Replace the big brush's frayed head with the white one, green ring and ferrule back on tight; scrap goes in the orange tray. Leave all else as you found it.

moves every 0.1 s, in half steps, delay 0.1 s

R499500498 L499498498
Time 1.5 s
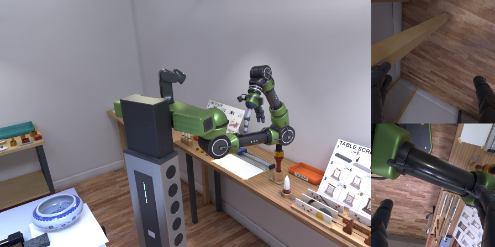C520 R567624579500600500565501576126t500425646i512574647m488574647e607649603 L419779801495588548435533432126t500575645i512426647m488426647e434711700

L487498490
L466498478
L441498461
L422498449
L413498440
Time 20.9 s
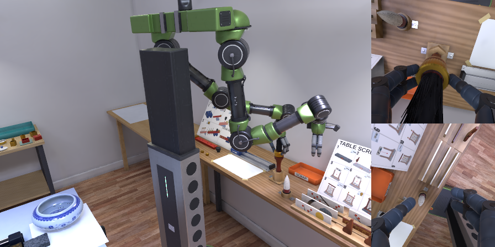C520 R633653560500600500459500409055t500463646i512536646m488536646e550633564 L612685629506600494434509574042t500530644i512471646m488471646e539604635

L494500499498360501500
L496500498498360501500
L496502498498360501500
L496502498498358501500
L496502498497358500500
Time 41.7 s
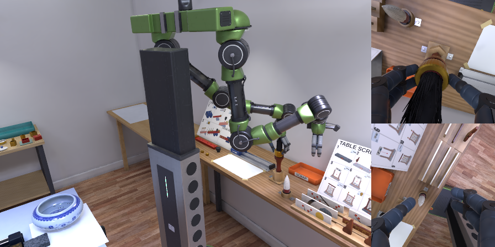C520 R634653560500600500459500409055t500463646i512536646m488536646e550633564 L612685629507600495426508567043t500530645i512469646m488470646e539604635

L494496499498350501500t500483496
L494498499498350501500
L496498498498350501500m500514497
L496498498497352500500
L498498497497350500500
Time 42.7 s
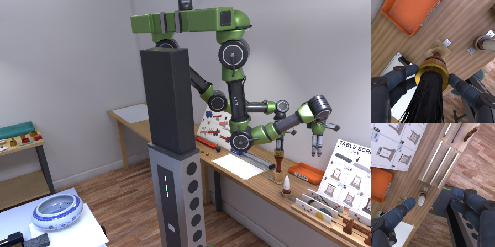C520 R634654560500600500459500409055t500463646i512536646m488536646e550633564 L612685628501600509475509404043t500530645i512469646m488470646e532612645

L500498500498350497500
L500498500500350497500
L500498500500350497500
L501498502500356497500
L500498500499390496500
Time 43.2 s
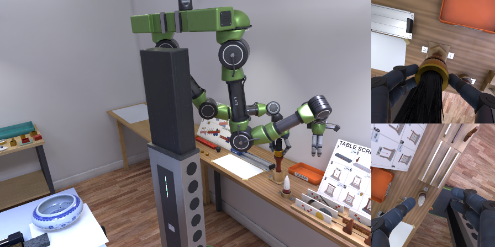C520 R634654560500600500459500409055t500463646i512536646m488536646e550633564 L612684628492600506570510429044t500530645i512469646m488470646e519621645

L500498500501430494500
hold
hold
hold
L497498500500498500500
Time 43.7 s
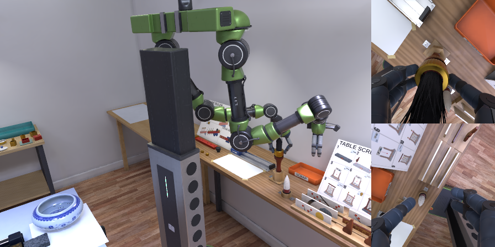C520 R634653560500600500459500409055t500463646i512536646m488536646e550633564 L612684628493600503592508463043t500530645i512469646m488470646e514623643

hold
hold
hold
L497478502t500482495i500515497m500515497
L497458502t500480494i500516496m500516496
L498446501t500478494i500517496m500517496
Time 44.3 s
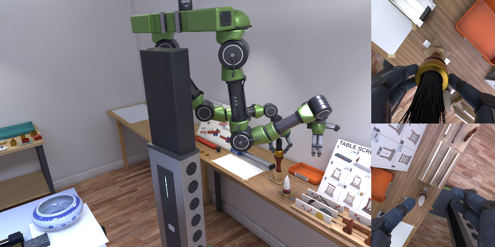C520 R634654560500600500459500409055t500463646i512536646m488536646e550633564 L612683628492600503593508463043t500530645i512469646m488470646e514623643

L497446500
L497462500
L497476500
hold
hold
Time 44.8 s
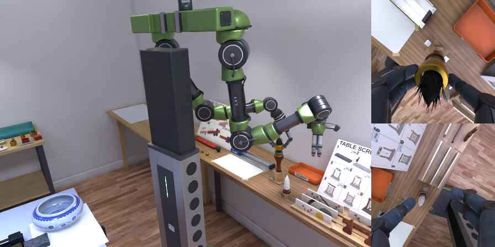C520 R634654560500600500459500409055t500463646i512536646m488536646e550633564 L612675628492600503593508463043t500530645i512469646m488469646e514623643

hold
Lt500480494
R490498517500498500500 L497480500
R482498546500496500500 L497450500
R469498583500492500500 L496412501
R460496614500490500500 L494384502
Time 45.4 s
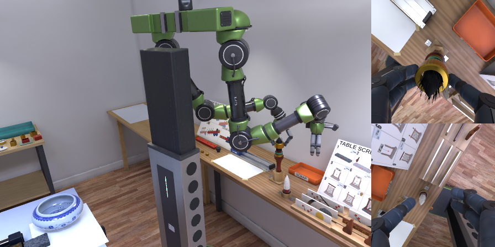C520 R633654563500600500460500408055t500463646i512536646m488536646e549633565 L613671628492600503593508463043t500530645i512469646m488470646e514623643

R454496632502488499500i500499500m500499500 L478382517
R451496639502488499500 L449402543
R451498641502488499500 L421434569
R451498641502488499500 L403462587
R451498641502486499500t500501500 L394482596
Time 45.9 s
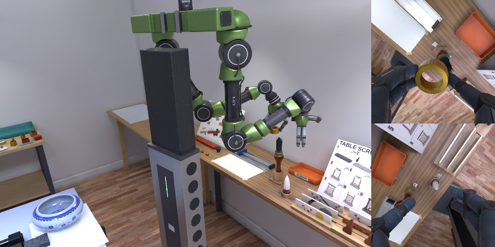C520 R625653590500600499467499405055t500463646i512535646m488535646e541633566 L605652635493600503593508463043t500530645i512469646m488470646e513624645

R451498641503486500500 L391496598
R451498641503488500500 L390504597
R454498639503488500500 L390506597
R458498624503490500500 L392506596
R465496601502490499500 L395506593
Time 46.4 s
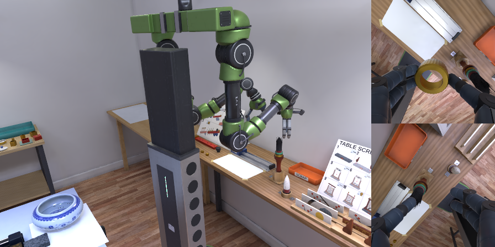C520 R616653618500600499476499403054t500464646i512535646m488535646e541633564 L584652655493600503593507463043t500530645i512469646m488470646e496630650

R474498569 L405506583
L423504567
L446502545
R497498502 L471500524
R497498500501500502500
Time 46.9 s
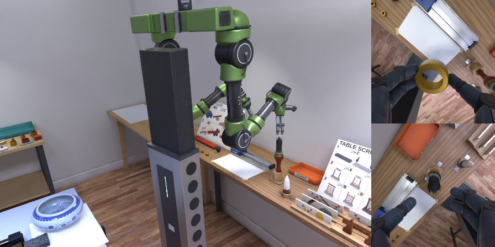C520 R612653629501600500479500402054t500464646i512535646m488535646e545634566 L569653669493600503593508463043t500530645i512469646m488470646e482633651

hold
L497498500
hold
R497504500
R499530498
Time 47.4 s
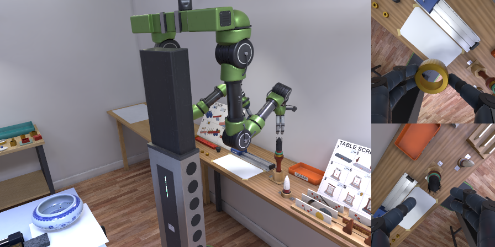C520 R612653629500600500479500402054t500464646i512535646m488535646e545634566 L568653670492600503593508463043t500530645i512469646m488470646e481633651

R498560497t500501500
R498594497t500504499i500497500m500497500
R498612497t500503500
R498616497t500504500i500497500m500497500
R498606497t500500501i500499500m500499500
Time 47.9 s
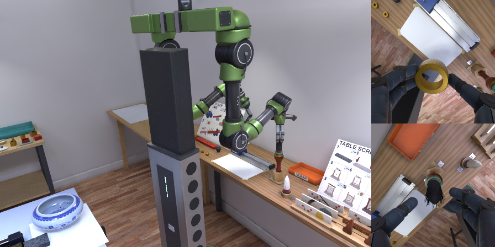C520 R612668629499600500479500402049t500467645i512533646m488533646e541633563 L568653670492600503593508463043t500530645i512469646m488470646e481633651

R499584498
R499564498t500499500
R497546500
R497536500t500505499i500496500m500496500
R497524500i500489500m500489500
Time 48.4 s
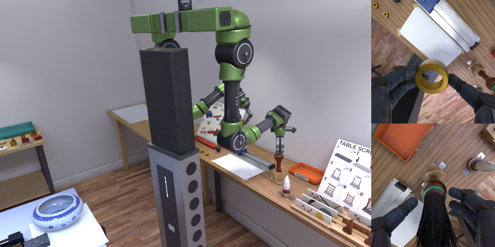C520 R612683629500600500479500402048t500467646i512533646m488533646e539633561 L568653670492600503593508463043t500530645i512469646m488470646e481633651

R499514498t500505500
Rt500504500i500495500m500495500
Rt500504500i500497500m500497500
R497500500t500502499
Rt500507498i500494498m500494498
Rt500511497i500490497m500490497
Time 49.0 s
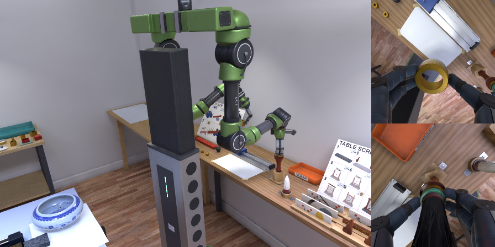C520 R612686629500600500479500402034t500472645i512524647m488524647e538633561 L568653670492600503593508463043t500530645i512469646m488470646e481633651

Rt500512497i500490497m500489497
R497490500i500490498
R497468500
R499444498
R499426498i500490497
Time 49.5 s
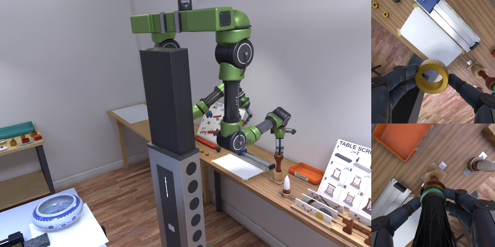C520 R612684629500600500479500402031t500474645i512523647m488523646e538633561 L568653670492600503593508463043t500530645i512469646m488470646e481633651

R499414498
R497404500
R498396494
R498394484500496500500
R497406462500494500500
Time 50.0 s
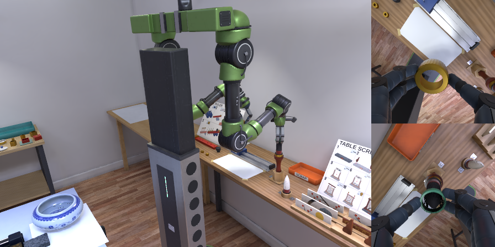C520 R612666628500600500479500402031t500474645i512523646m488523646e540633563 L568653670492600503593508463043t500530645i512469646m488470646e481633651

R496436428500488500500
R496474398500482500500
R496518381498478501500
R496550381498474501500
R496574391497474500500
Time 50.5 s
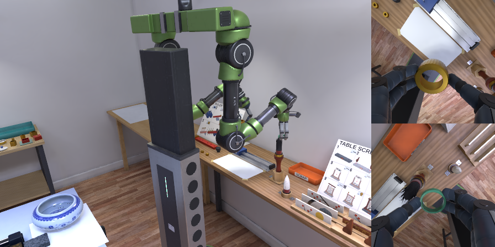C520 R612658612500600501490501401031t500474645i512523646m488523646e537633562 L568653670492600503593508463043t500530645i512469646m488470646e481633651

R497590402499474498500
R495602414499476498500
R495612426500478500500
R497616442
R497614460
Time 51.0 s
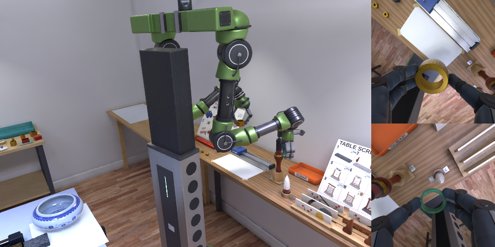C520 R611677594500600501507501400031t500474645i512523646m488523646e528632563 L568653670492600503593508463043t500530645i512469646m488470646e481633651

R496598475
R496572488
R496542495
hold
hold
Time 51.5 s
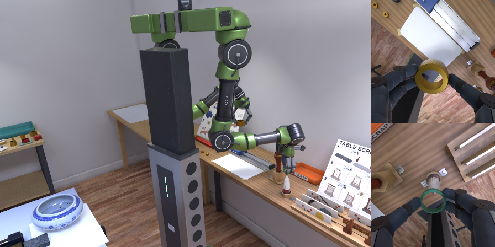C520 R611693590500600501508501400031t500474645i512523646m488523646e527632564 L568653670492600503593508463043t500530645i512469646m488470646e481633651

hold
hold
R499520498
R498542497499498498500
R499562496
R499570496
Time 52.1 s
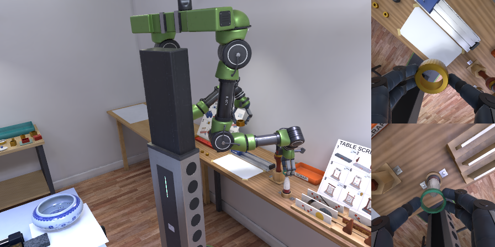C520 R611698590500600500509500400031t500474645i512523646m488523646e527632564 L568653670492600503593508463043t500530645i512469646m488470646e481633651

R498576497500500500500
R496578498
R497572500
R499562498
R499550498
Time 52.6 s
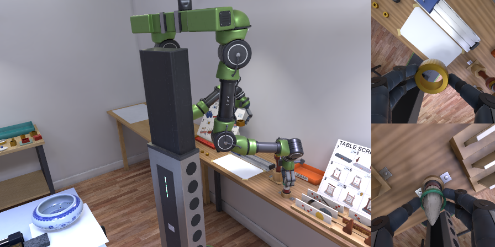C520 R611713589500600500509500400031t500474645i512523646m488523646e530632565 L568653670492600503593508463043t500530645i512469646m488470646e481633651

R497542500
R497536500
R497530500t500509498i500492498m500493498
R499522498t500503499i500497499m500497499
Rt500499500i500501500m500501500
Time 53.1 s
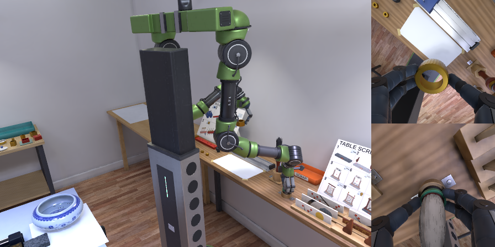C520 R611721589500600500509500400032t500473645i512523646m488523646e533633565 L568653670492600503593508463043t500530645i512469646m488470646e481633651

Rt500498500i500502500m500502500
Rt500497500i500504500m500504500
Rt500496500i500505500m500505500
Rt500494500i500510500m500508500
Rt500497500m500506500
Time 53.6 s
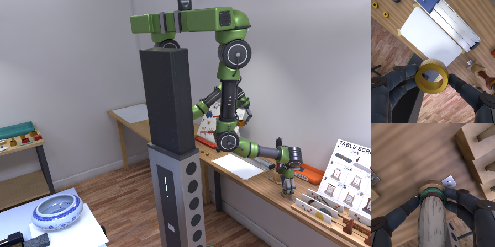C520 R611722589500600500509500400040t500469645i512526646m488527646e533633565 L568653670492600503593508463043t500530645i512469646m488470646e481633651

R498498501i500505500
hold
hold
hold
R497466500m500501500 Lm500518495
R497432500t500499500i500501500m500502500
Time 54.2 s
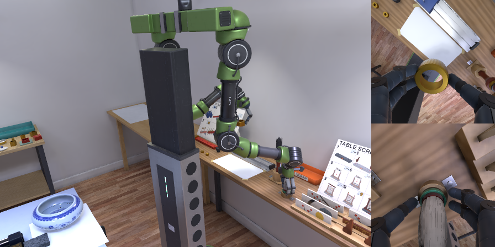C520 R611722589500600500509500400048t500466645i512532646m488532646e533633565 L568653670492600503593508463043t500530645i512469646m488470646e481633651

R499396498
R497376500
R500374503499502506500
R506382508502506513500
R512404516504510525500
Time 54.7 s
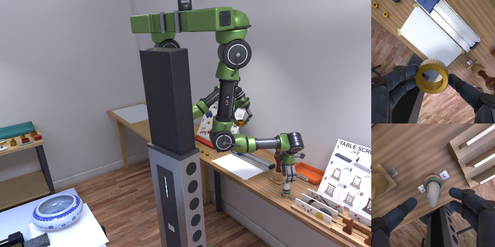C520 R611701590500600500509500400050t500466645i512533646m488533646e528632564 L568653670492600503593508463043t500530645i512469646m488470646e481633651

R520424523506516535500
R523438528507518542500
R524444529508520544500
R524448529509520546500
R524450529509520546500
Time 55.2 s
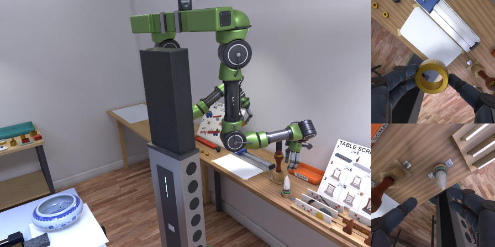C520 R615687595475597506497505400050t500466645i512533646m488534646e540633565 L568653670492600503593508463043t500530645i512469646m488470646e481633651

R523454530509520546500
R522458533509520546500
R523462538509520546500
R524466542508520544500
R522470546508520544500
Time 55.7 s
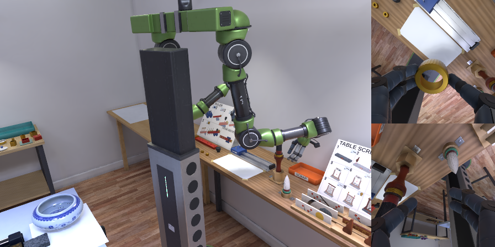C520 R620678602448584517481508402050t500466645i512533646m488534646e557633567 L568653670492600503593508463043t500530645i512469646m488470646e481633651

R521476549508522544500
R519482553509522546500
R519488556509522546500
R515492554508520544500m500499500
R507498552508520541500t500502500i500498500m500498500
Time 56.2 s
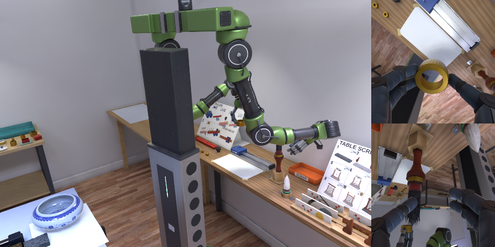C520 R624674612428562530465505407050t500466645i512533646m488534646e571630569 L568653670492600503593508463043t500530645i512469646m488470646e481633651

R489508556508516534500t500504500i500497500m500497500
R467518559506512525500t500502500
R452526553502508513500t500503500m500497500
R444528542t500508498i500494499m500493499
R448526531t500502500i500499500m500499500
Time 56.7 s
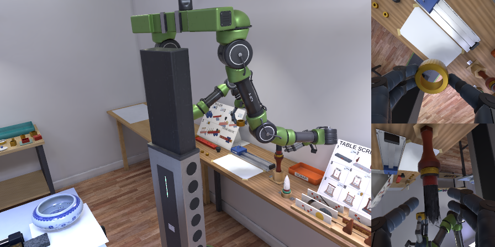C520 R620676624420546539456500410044t500469645i512531646m488530646e575628571 L568653670492600503593508463043t500530645i512469646m488470646e481633651

R457522522t500506499i500495499m500496499
R471514514t500504502i500495501m500495501
R483508508t500510501i500489501m500489501
Rt500510501i500490501m500490501
Rt500505500i500492500m500492500
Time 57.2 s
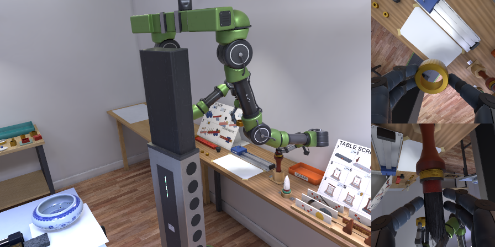C520 R614680627421546540455500411027t500478646i512522647m488523647e569630571 L568653670492600503593508463043t500530645i512469646m488470646e481633651

Rt500505497i500498498m500496497
Rt500512495i500494497m500492496
Rt500516493i500491496m500489495
hold
Rt500515494i500489496m500486496
R496496498t500515495
R496482498
R497464500
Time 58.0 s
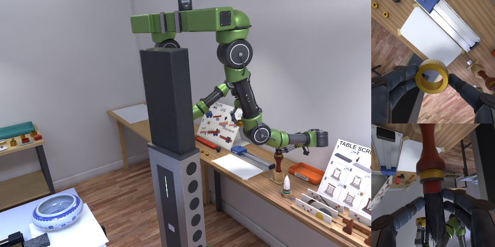C520 R613680628421546540455500411024t500480645i512521646m488522646e569630571 L568653670492600503593508463043t500530645i512469646m488470646e481633651

R501446502
R508438501499500496500
R526450505494500485500
R547468510487498472500
R565486517481498462500
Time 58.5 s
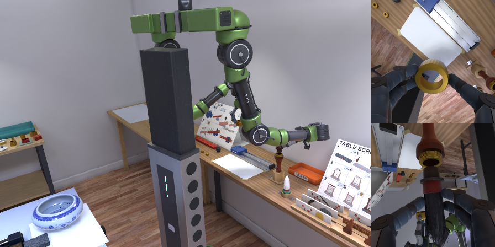C520 R615671628422548540455500411024t500480645i512521646m488522646e567631571 L568653670492600503593508463043t500530645i512469646m488470646e481633651

R574498519479498456500
R579512519478500454500
R579526519477500452500
R569534516477500452500
R557540513479498451500
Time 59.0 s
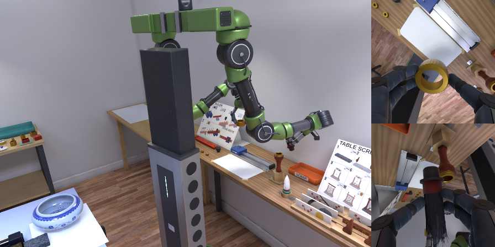C520 R630672631439573530456500410024t500480645i512520646m488522646e573629574 L568653670492600503593508463043t500530645i512469646m488470646e481633651

R546544511479498451500
R541546512479498451500
R541552512477500452500
R541558512477500452500
R541564512476500451500
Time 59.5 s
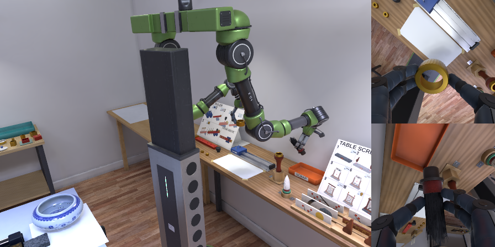C520 R641682633466592517457500410024t500480645i512520646m488522646e572629576 L568653670492600503593508463043t500530645i512469646m488470646e481633651

R541568512477498450500
R538568511479498451500
R537564510481498454500
R530554507483500460500
R523542508487500470500
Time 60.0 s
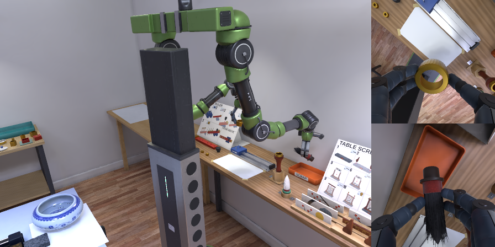C520 R651696635497600501458499409024t500480645i512520646m488522647e569630578 L568653670492600503593508463043t500530645i512469646m488470646e481633651

R514526505491500482500
hold
R500502500499500496500
hold
hold
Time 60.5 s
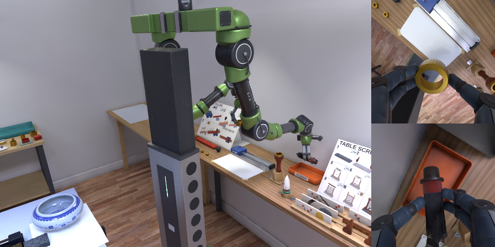C520 R655702636510599494458499409024t500480645i512520646m488522647e568630580 L568653670492600503593508463043t500530645i512469646m488470646e481633651

hold
R498524491500502500500
R501552484500504500500
R501576482
R501584484500504497500
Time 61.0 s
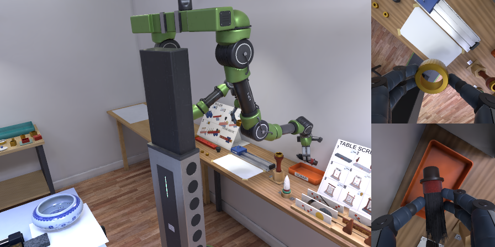C520 R655705635511599495457500410024t500480645i512520646m488522647e568630579 L568653670492600503593508463043t500530645i512469646m488470646e481633651

R500572490
R498558494
R498542497500500500500
R496532498t500511497i500492498m500489497
R497520500t500504499i500497499m500496499
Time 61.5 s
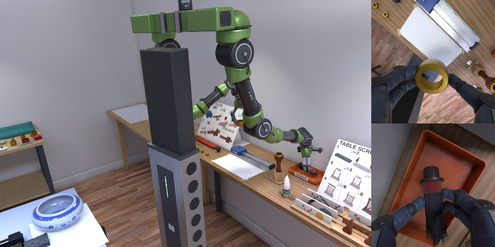C520 R655719633511599494456500410024t500480645i512520646m488522647e572628581 L568653670492600503593508463043t500530645i512469646m488470646e481633651

Rt500499500i500501500m500501500
R497504500t500498500i500502500m500502500
Rt500497500i500503500m500503500
Rt500496500i500504500m500504500
Rt500494500i500506500m500505500
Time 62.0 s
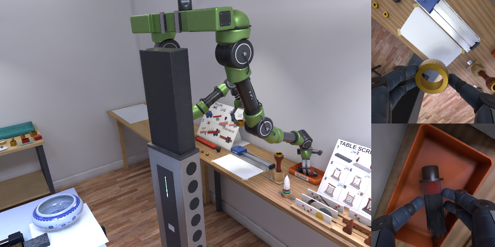C520 R655722633511599494456500410029t500477645i512522646m488524647e573628582 L568653670492600503593508463043t500530645i512469646m488470646e481633651

hold
hold
Rt500498501
hold
Rt500499500i500501501
hold
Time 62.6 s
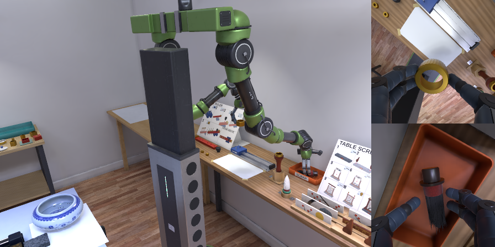C520 R655722633511599494456500410041t500470646i512529647m488529647e573628582 L568653670492600503593508463043t500530645i512469646m488470646e481633651

hold
R497464500
R495428496
R488392487500498500500
R476378471501494502500t500499500i500501500m500501500
R456382448501484504500
R441392427499474506500t500498500
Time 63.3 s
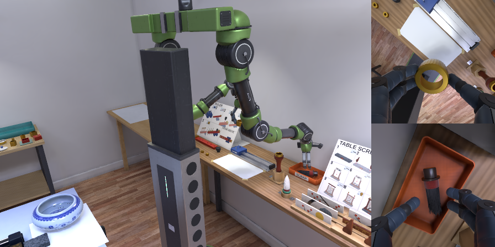C520 R654709632511599495457500410042t500470645i512529647m488529647e567630578 L568653670492600503593508463043t500530645i512469646m488470646e481633651

R427408412500468507500t500499500 Lt500481495
R418422404500464507500t500499500i500501500m500501500
R409438401502464509500
R402454398500462510500
R395476399500464510500
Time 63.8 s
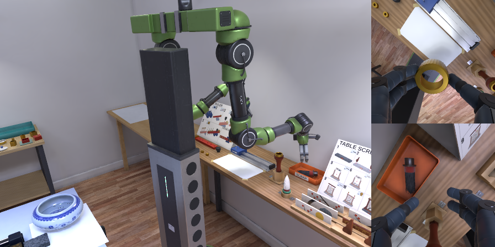C520 R640690615508600498476500403044t500468645i512530647m488530647e551633568 L568653670492600503593508463043t500530645i512470646m488470646e481633651

R392496401500464510500
R388516404502464509500
R391532411502466509500i500499500m500499500
R411564431500472507500
R437596452499482506500
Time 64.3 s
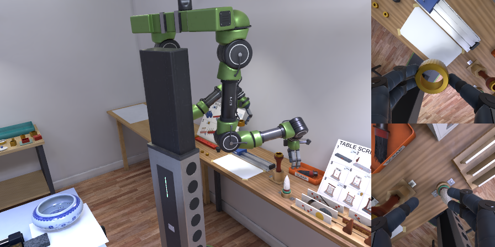C520 R619689596503600500500500400045t500468645i512531647m488531647e532633564 L568653670492600503593508463043t500530645i512470646m488470646e481633651

R465614473t500504499i500496499m500497499
R483614488t500501500i500499500m500499500
R494592495
R496570498i500501500
R497550500
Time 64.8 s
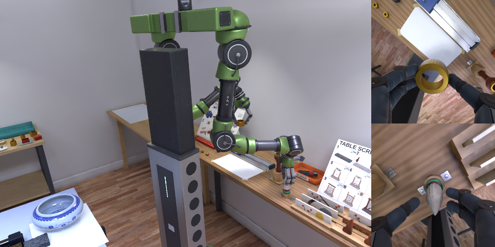C520 R611709590500600500508500400041t500470645i512529647m488529647e529632564 L568653670492600503593508463043t500530645i512470646m488470646e481633651

R497540500t500504500i500495500m500496500
R497526500t500512500i500488500m500488500
R497516500i500488500m500488500
Rt500512500i500488500m500488500
Rt500501499i500498499m500499499
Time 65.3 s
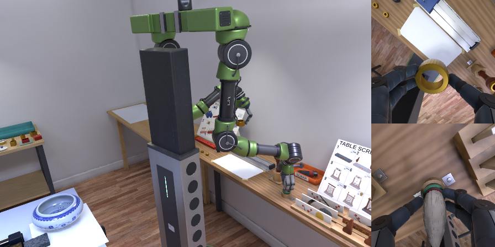C520 R611717590500600500508500400025t500478645i512521647m488521647e531633565 L568653670492600503593508463043t500530645i512470646m488470646e481633651

Rt500506497i500495497m500496497
Rt500512494i500490495m500492495
Rt500514494i500488496m500490496
Rt500514495i500488496m500489497
R499490498
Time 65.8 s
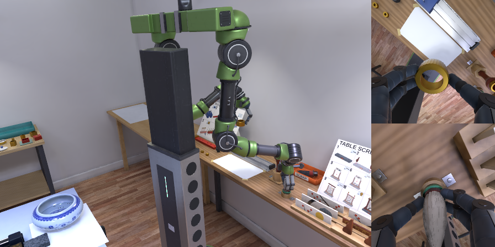C520 R611718590500600500508500400022t500480644i512520646m488519646e531633565 L568653670492600503593508463043t500530645i512470646m488470646e481633651

R499474498i500487496
R499456498
R497444500
R497426500500504500500
R497406500500508500500
